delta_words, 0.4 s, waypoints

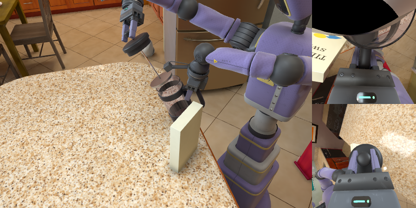R -96 346 681, -11 59 -80, -68 54 50, 30. L 98 556 643, -20 98 9, 32 -2 95, 19. Camera 736, -2 68 73, 100 3 0

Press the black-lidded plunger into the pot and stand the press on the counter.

R right 6 down 14 away 8 tipnear 1 cw 1 tipright 2 close 30 L up 1 near 2 tipright 1 close 19
